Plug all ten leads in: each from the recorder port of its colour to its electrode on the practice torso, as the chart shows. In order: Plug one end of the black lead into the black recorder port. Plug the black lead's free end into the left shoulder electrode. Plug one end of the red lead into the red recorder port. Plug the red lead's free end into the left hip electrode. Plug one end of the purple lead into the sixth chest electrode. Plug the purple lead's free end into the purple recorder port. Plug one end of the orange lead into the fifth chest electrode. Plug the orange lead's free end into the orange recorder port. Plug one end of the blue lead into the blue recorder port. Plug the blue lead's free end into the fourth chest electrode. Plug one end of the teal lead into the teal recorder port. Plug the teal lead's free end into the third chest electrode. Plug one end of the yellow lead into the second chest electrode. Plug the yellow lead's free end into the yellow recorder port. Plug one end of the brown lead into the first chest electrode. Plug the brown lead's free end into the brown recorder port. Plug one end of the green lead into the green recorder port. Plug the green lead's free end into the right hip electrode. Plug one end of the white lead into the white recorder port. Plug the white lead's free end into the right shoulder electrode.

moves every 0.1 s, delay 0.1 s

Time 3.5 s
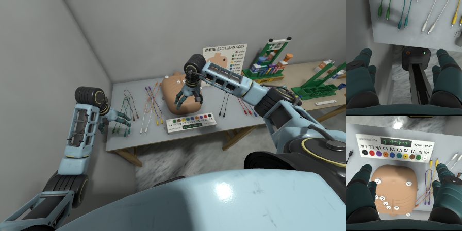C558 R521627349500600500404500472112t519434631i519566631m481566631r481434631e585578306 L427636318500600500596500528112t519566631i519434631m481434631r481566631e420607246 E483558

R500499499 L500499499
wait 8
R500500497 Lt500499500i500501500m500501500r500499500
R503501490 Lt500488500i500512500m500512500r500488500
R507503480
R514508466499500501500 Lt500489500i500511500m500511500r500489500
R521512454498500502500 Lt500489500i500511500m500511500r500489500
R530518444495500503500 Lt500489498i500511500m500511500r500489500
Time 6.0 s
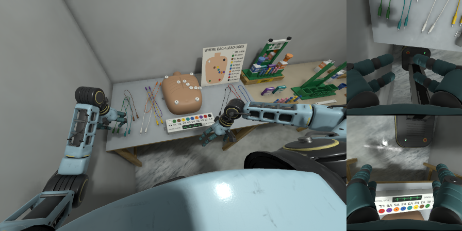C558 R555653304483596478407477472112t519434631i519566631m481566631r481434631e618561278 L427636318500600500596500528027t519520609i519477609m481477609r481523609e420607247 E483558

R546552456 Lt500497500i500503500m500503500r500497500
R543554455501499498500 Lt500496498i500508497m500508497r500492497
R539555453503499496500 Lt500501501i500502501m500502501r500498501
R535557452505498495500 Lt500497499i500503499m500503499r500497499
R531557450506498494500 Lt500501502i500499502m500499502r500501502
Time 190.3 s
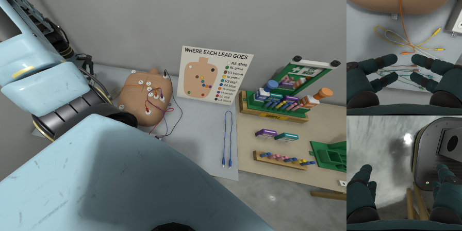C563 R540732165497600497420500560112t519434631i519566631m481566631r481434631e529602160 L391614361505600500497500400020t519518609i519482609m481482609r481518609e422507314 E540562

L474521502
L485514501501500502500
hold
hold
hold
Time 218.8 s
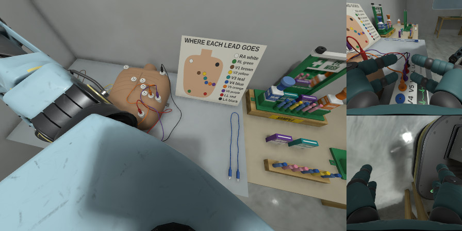C563 R540732165497600497420500560112t519434631i519566631m481566631r481434631e529602160 L448605284599511496496501400020t519518609i519482609m481482609r481518609e405527310 E540562

L474494474
L476498474
L484499481e499517507
L492500488e501513507
L497500495
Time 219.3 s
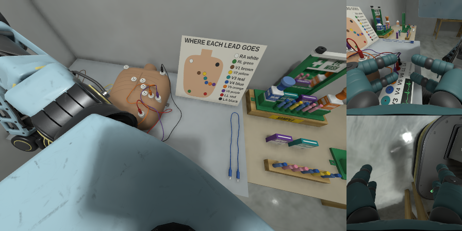C563 R540732165497600497420500560112t519434631i519566631m481566631r481434631e529602160 L439601275599510497497500400020t519518609i519482609m481482609r481518609e405530311 E540562

hold
hold
hold
hold
R500497500e500497501 L502497500e500497500
R500490500e500490501 L502490500e500490500
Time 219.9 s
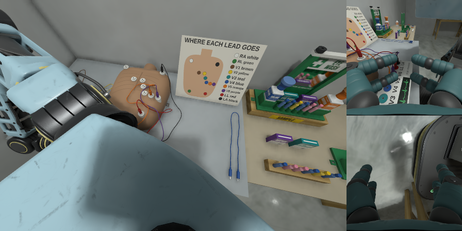C563 R540732165497600497420500560112t519434631i519566631m481566631r481434631e529602160 L438601274599510496496500400020t519518609i519482609m481482609r481518609e405532312 E540562

R500481500e500481500 L502480500e500480500
R501472500e498473498 L501471500e501471500
R501467500e496468496 L501466500e501466500
R501467501e496468497 L501466500e501467500
R501469500e498469498 L501469500e501469500
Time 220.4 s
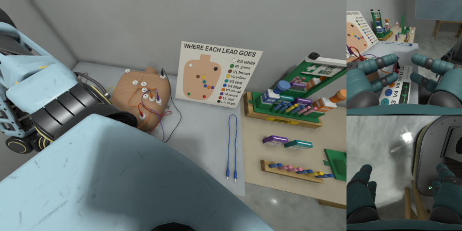C563 R540731165497600497420500560112t519434631i519566631m481566631r481434631e528602159 L438600274599510496496500400020t519518609i519482609m481482609r481518609e405532312 E540562

R501471500e500471500 L501471500e500472500
R501473500e502473502 L501473500e499474500
R501479500e505477505 L501478500e498478501
R501487500e505485505
hold
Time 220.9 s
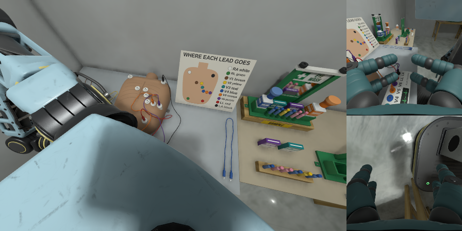C563 R540731165497600497420500560112t519434631i519566631m481566631r481434631e528602160 L438600274599510496496500400020t519518609i519482609m481482609r481518609e405532312 E540562

hold
R500499500
hold
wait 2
B499499500
B494492500
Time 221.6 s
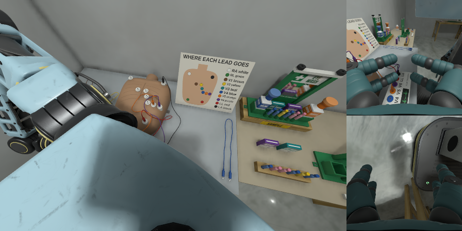C563 R540732165497600497420500560112t519434631i519566631m481566631r481434631e529602160 L438601274599510496496500400020t519518609i519482609m481482609r481518609e405532312 E540562

B484480500
B474467500
B468459500
B467457500
B470461500
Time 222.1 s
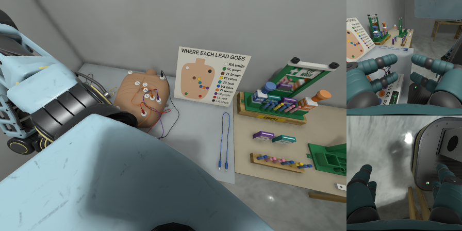C563 R540732164497600496420500560112t519434631i519566631m481566631r481434631e530602159 L439601273599510496496500400020t519518609i519482609m481482609r481518609e405532311 E540562

B476470500
B486483500
hold
hold
hold
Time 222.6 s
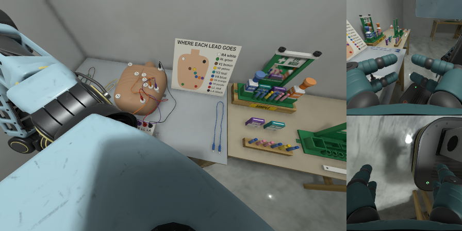C562 R540732167497600497420499560112t519434631i519566631m481566631r481434631e529602162 L438601275599510496496500400020t519518609i519482609m481482609r481518609e405532314 E540562

hold
hold
hold
hold
hold
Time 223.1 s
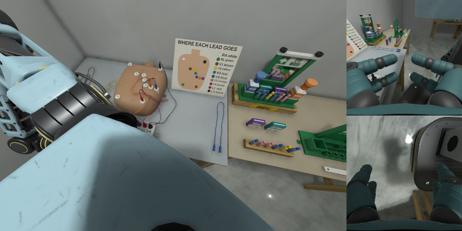C563 R540732165497600497420500560112t519434631i519566631m481566631r481434631e529602161 L438601274599510496496500400020t519518609i519482609m481482609r481518609e405532313 E540562

L501500501500502496500t500501500i500499500m500499500r500501500
L502500501499505492500
L506501502499513488500
L512501504498522486500
L523502506496531485500
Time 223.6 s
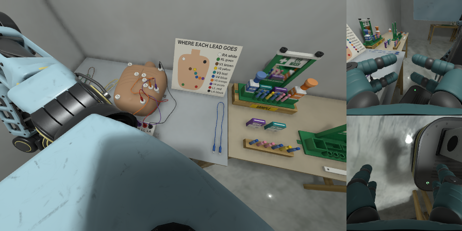C563 R540732165497600497420500560112t519434631i519566631m481566631r481434631e529602161 L438601274600504492492499400022t519519609i519481609m481481609r481519609e404534313 E540562

L533501508495538486500
L542501510494542487500
L549501511494543489500
L553501512494544491500
L557501512495544493500
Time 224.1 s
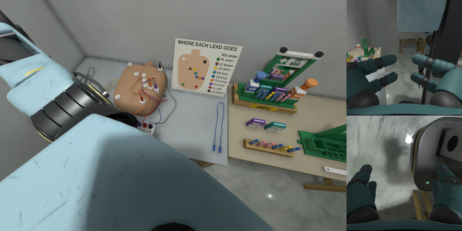C563 R540732165497600497420500560112t519434631i519566631m481566631r481434631e529602160 L450601275583483447447499416022t519519609i519481609m481481609r481519609e405535314 E540562

L560500512496545496500
L562500512498545498500
L562499512503544501500
L561499512509543503500
L559498511516541504500
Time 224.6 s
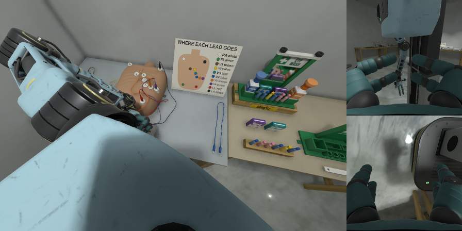C563 R540732165497600497420500560112t519434631i519566631m481566631r481434631e529602160 L471602279537474411408500462022t519519609i519481609m481481609r481519609e409553320 E540562

L557497509521539503500e554553526
L555498508525537501500
L552498506527536498500e575532529
L550500505528535495500e582516529
L547501504529534492500e587498528
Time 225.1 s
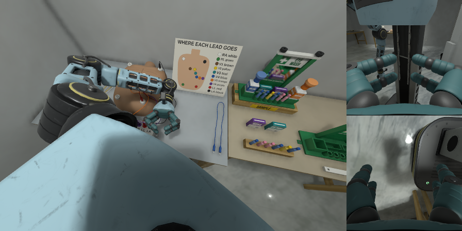C563 R540732165497600496420500560112t519434631i519566631m481566631r481434631e528602160 L491602283485499401401501515022t519519609i519481609m481481609r481519609e429574329 E540562

L545502503529533489500e589482525
L543503502529533486500e588468520
L541504501527533483500e585459513
L540506501526533481500e580452505
L538507501524533478500e574448497
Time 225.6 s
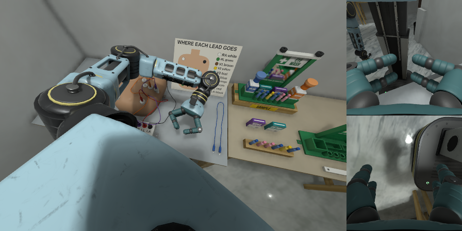C563 R539732165497600496420500560112t519434631i519566631m481566631r481434631e528602160 L507604284447537424418501557022t519519609i519481609m481481609r481519609e462569338 E540562

L537508501522533476500e565444491
L535509501520534474500e556448486
L534511501517534473500
L533512501514535472500
L532513501511535472500
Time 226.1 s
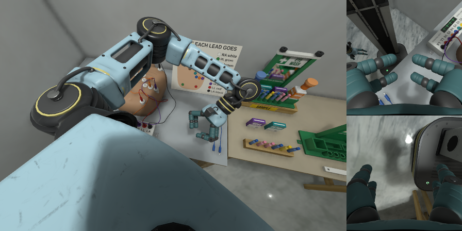C563 R539732165497600497420500560112t519434631i519566631m481566631r481434631e528602160 L521608286439572466452501588022t519519609i519481609m481481609r481519609e487550335 E540562

L531514501508536471500
L531516501505536472500
L531517501502537472500
L530519501499539474500
L530520502496540476500e497509503
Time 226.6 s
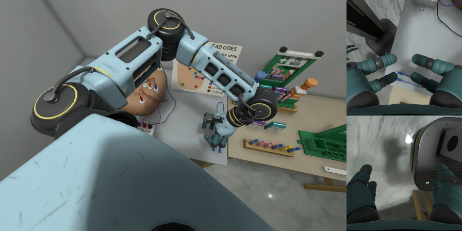C563 R539732165497600497420500560112t519434631i519566631m481566631r481434631e528602160 L535614287462592499498501600022t519519609i519481609m481481609r481519609e495545331 E540562

L529522502495541479500
L529524503494542483500
L528527503494543487500
L526529503494544491500
L524531503494545493500
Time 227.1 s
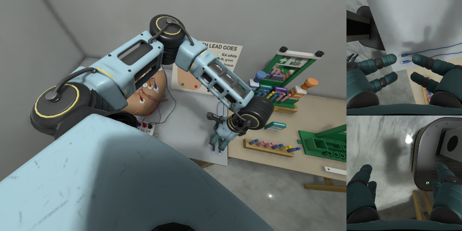C563 R539732165497600496420500560112t519434631i519566631m481566631r481434631e528602160 L547623289488599506551501586022t519519609i519481609m481481609r481519609e495549331 E540562

L521532502495545495500
L516534502496546496500
L511536502496546497500
L506538501497545498500
L502540500497544499500
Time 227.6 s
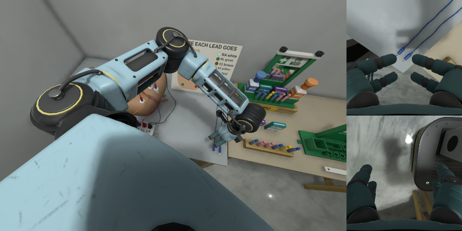C563 R539732165497600497420500560112t519434631i519566631m481566631r481434631e528602160 L556635290497600504591501542022t519519609i519481609m481481609r481519609e498555329 E540562

L499542500498543499500
L498541499498539499500
L498538499499533499500
L498532499499523499500
L498524500500514499500
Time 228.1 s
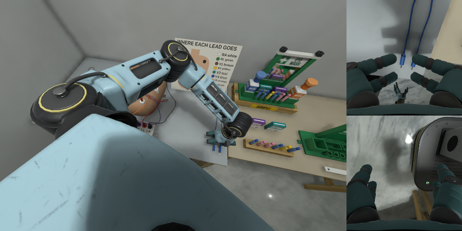C563 R539732165497600497420500560112t519434631i519566631m481566631r481434631e528602160 L557651290499600502599501488022t519519609i519481609m481481609r481519609e499562326 E540562

L498515500500507499500
hold
hold
hold
L499500500500500500500
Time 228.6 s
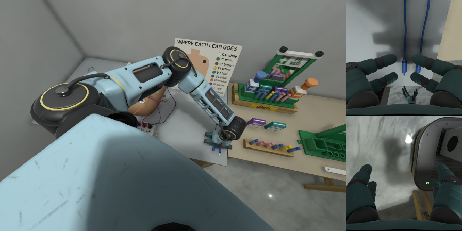C563 R539732165497600497420500560112t519434631i519566631m481566631r481434631e528602160 L556657290500600502597500475022t519519609i519481609m481481609r481519609e500566325 E540562

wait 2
L498504500t500502500i500498500m500498500r500502500
L497509500500501500500
L496516500
L497520500
L499518500
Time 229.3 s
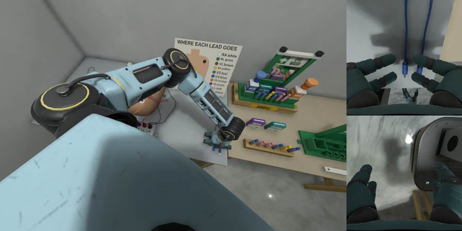C563 R539732165497600497420500560112t519434631i519566631m481566631r481434631e528602160 L556659290500600501597500475026t519521609i519479609m481479609r481521609e499567325 E540562

L501514500
L502509500
L502508499
L502507499
L501508499
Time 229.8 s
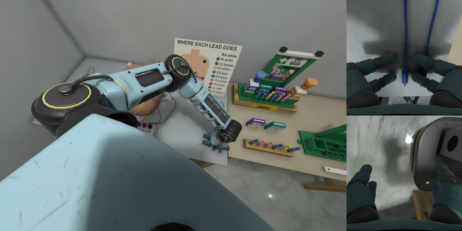C563 R539732165497600497420500560112t519434631i519566631m481566631r481434631e528602160 L556665290500600501597500474026t519521609i519479609m481479609r481521609e500570323 E540562

hold
Lr500504503
L500505500t500495500i500505500m500504501r500498503
hold
Lt500495500r500497502
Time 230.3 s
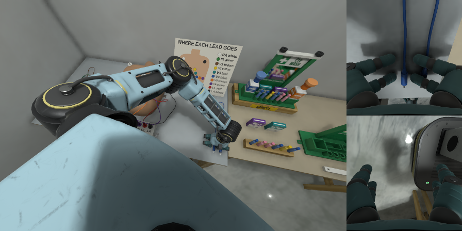C563 R540732165497600497420500560112t519434631i519566631m481566631r481434631e528602160 L557666290501600501597499474025t519520609i519480609m481479608r481518607e501571322 E540562

Lt500495501i500505501m500504501r500497502
Lt500495501i500504501m500504501r500497502
Lt500495500i500505500m500504501r500497502
Lt500495500i500505500m500504501r500497502
Lt500495500i500505500m500504501r500501501
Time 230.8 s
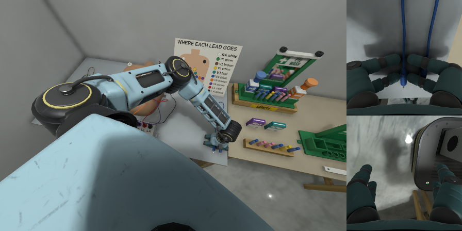C563 R539732165497600497420500560112t519434631i519566631m481566631r481434631e528602160 L557666290501600501597499474009t519512609i519487609m481486608r481512608e501571322 E540562

Lt500496501i500504501m500499501
Lt500496501i500504501
Lt500496500i500504500
Lt500495500i500505500
Lt500500501i500503500
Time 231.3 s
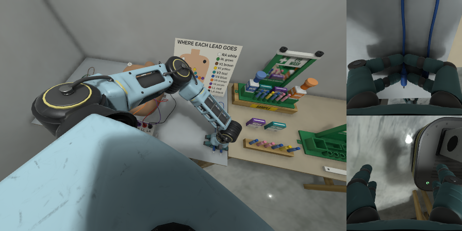C563 R539732165497600497420500560112t519434631i519566631m481566631r481434631e528602160 L557666290500600502597500474000t519506609i519492609m481487608r481513608e501571322 E540562

Lt500497497i500506496m500505497r500495497
Lt500493494i500512491m500512493r500489493
Lt500490491i500515487m500516489r500485489
Lm500514490
Lt500491493
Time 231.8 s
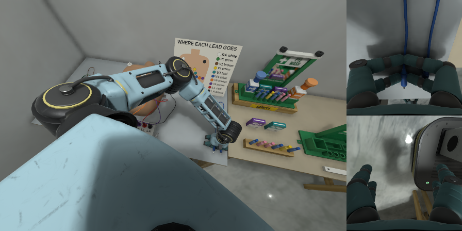C563 R539732165497600497420500560112t519434631i519566631m481566631r481434631e528602160 L557666290500600502597500474000t519505608i519494608m481489607r481511607e501571322 E540562

Li500513489
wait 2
L499495500
L499486500501499500500
L499471500503491499500e501480507
L499458500506481499500
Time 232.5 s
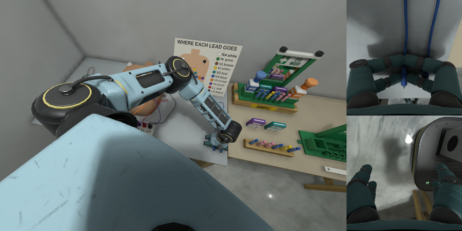C563 R539732165497600497420500560112t519434631i519566631m481566631r481434631e528602160 L557665290500600502597500474000t519505608i519494607m481489607r481510607e501571322 E540562

L499455499510471499500
L499457498512463500500
L500463498514458501500
L500467498515455503500
L500471499515455505500
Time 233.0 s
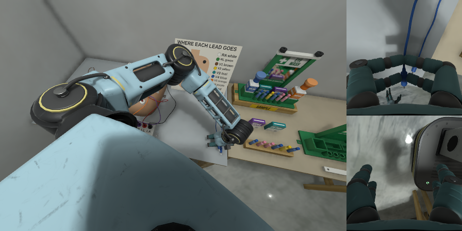C563 R539732165497600497420500560112t519434631i519566631m481566631r481434631e528602160 L557651290499599513599500510000t519505608i519494607m481489607r481510607e503562324 E540562

L501474499514455507500
L501476499514455508500
L501478498513455510500
L500480499512455511500
L499481499510455512500
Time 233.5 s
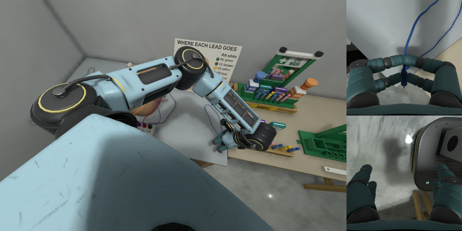C563 R539732165497600497420500560112t519434631i519566631m481566631r481434631e528602160 L557641290478594525576500565000t519505608i519494607m481489607r481510607e510560316 E540562

L497483501508455513500
L494484502507455514500
L490485504505456515500
L487485505503456516500
L483486506501456516500
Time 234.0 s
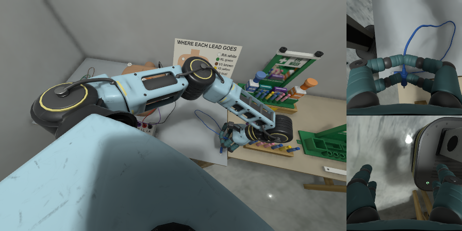C563 R539732165497600497420500560112t519434631i519566631m481566631r481434631e528602161 L555634290450586513525500597000t519504608i519494607m481489607r481510607e515563309 E540562

L479487507499455516500e491502513
L475488508497455516500e485497523
L473488509496455515500e476495532
L470488509494455514500e468500539
L467489508492455513500e454503545
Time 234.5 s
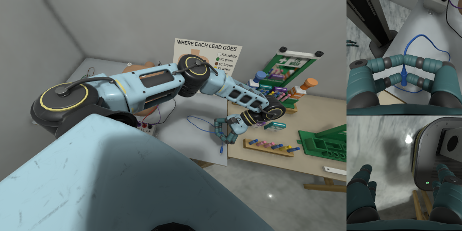C563 R539732165497600497420500560112t519434631i519566631m481566631r481434631e528602160 L547628292436573477466500594000t519504608i519494607m481489607r481510607e511563314 E540562

L464490508490455512500e442505547
L460490508488455511500
L457491507487454510500
L454491507486454508500
L451492506485455506500
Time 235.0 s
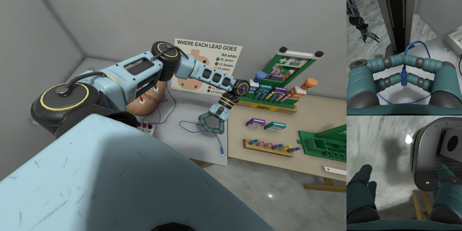C563 R539732165497600497420500560112t519434631i519566631m481566631r481434631e528602160 L535625294453559435419500559000t519504607i519494607m481489607r481510607e489565332 E540562

L449492506485455505500
L447493506485456503500
L445495506486456501500
L442496507486456499500
L438498508487456498500
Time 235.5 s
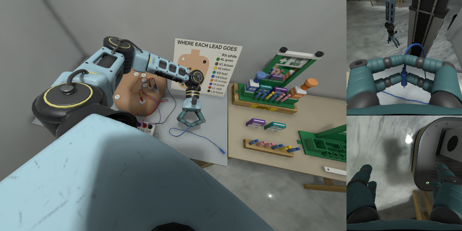C563 R539732165497600496420500560112t519434631i519566631m481566631r481434631e528602160 L517622296497542409400501503000t519504607i519494607m481489607r481511607e450565339 E540562

L434500510488456497500
L431502513489456496500
L427504517490455494500
L424505522491455494500
L420506526493455493500
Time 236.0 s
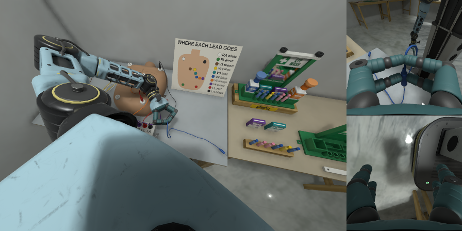C563 R540732165497600497420500560112t519434631i519566631m481566631r481434631e529602160 L494621301552526418415501447000t519504607i519494607m481489607r481511607e413556324 E540562

L418508529495455494500
L418509531497455494500e480480473
L419511531498455494500
L422512528499454494500
L428514524500454494500e504511506
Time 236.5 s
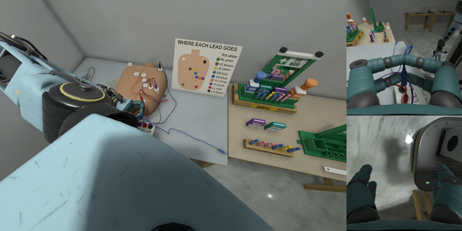C563 R540732165497600497420500560112t519434631i519566631m481566631r481434631e529602160 L464624313591515461460500408000t519504607i519494607m481489607r481511607e402545311 E540562

L442515517500453495500e509519516
L457516511501453495500
L475518504502453496500
L487519500502454497500e513538510
L495519497502459499500e509536505
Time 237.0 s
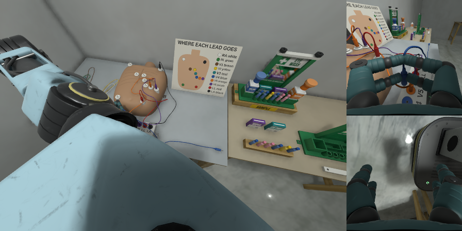C563 R540732165497600497420500560112t519434631i519566631m481566631r481434631e529602161 L443629321598506520520499402000t519504607i519494607m481489607r481510607e404551315 E540562

L499517495501465500500e506532500
L501515495500475500500e503525497
L502512496500485500500
L502509498500492500500
hold
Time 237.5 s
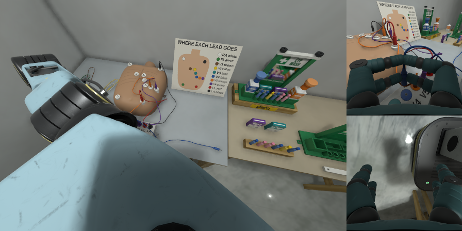C563 R540732165497600497420500560112t519434631i519566631m481566631r481434631e529602160 L441635321581504559559501419000t519504607i519494607m481489607r481510607e407562316 E540562

hold
hold
hold
hold
hold
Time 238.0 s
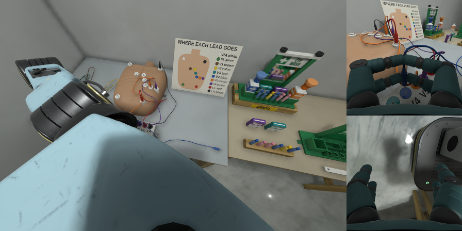C563 R540732165497600497420500560112t519434631i519566631m481566631r481434631e529602160 L441636321579504561562501421000t519504607i519494607m481489607r481510607e407564315 E540562

L501502499
L501505498
L502508497
L502510497
L502509498
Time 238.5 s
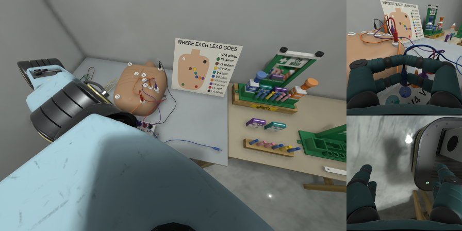C563 R540732165497600497420500560112t519434631i519566631m481566631r481434631e529602160 L441637321579504561561501421000t519504607i519494607m481489607r481510607e407565315 E540562

L501508499
L501506499
L501506500
hold
hold
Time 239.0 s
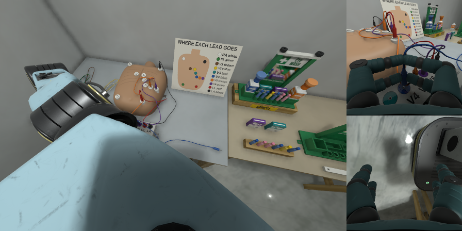C563 R540732165497600497420500560112t519434631i519566631m481566631r481434631e529602160 L441640320579504561561501421000t519504607i519494607m481489607r481510607e408568315 E540562

hold
hold
hold
L501503499
L501505499
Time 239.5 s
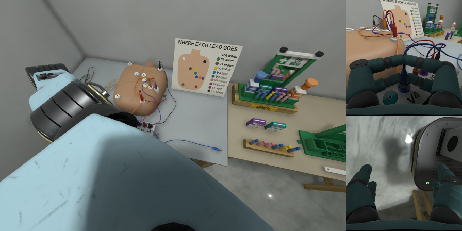C563 R540732165497600497420500560112t519434631i519566631m481566631r481434631e529602160 L441641320579504561561501421000t519504607i519494607m481489607r481510607e408569315 E540562

L501507499
L501507500
L501507500
L501507500
L501508500
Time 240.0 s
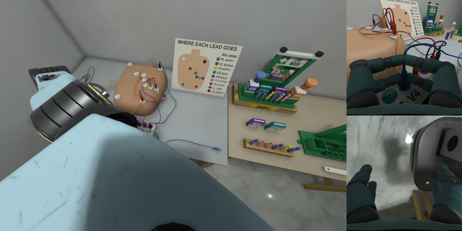C563 R540732165497600497420500560112t519434631i519566631m481566631r481434631e528602160 L441643320579504561561501421000t519504607i519494607m481489607r481510607e409570315 E540562

L501509500
hold
hold
Lr500488491
Lm500512491
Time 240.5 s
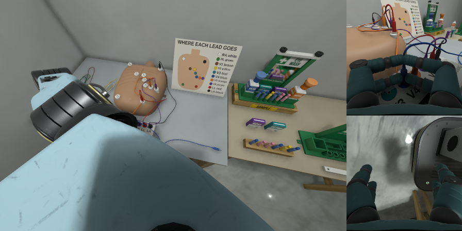C562 R540732166497600497420500560112t519434631i519566631m481566631r481434631e529602161 L441644320579504561561501421000t519504607i519494607m481490606r481509606e409572315 E540562

Lt500491493i500514489
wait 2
L501503502
L500503502
hold
L500504502e499503496
L501505501
L501506501
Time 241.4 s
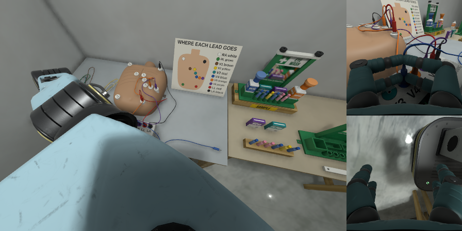C562 R540732166497600497420500560112t519434631i519566631m481566631r481434631e528602161 L441644321579504561561501421000t519504607i519494608m481490607r481509607e409572315 E540562

hold
hold
hold
hold
Li500515488
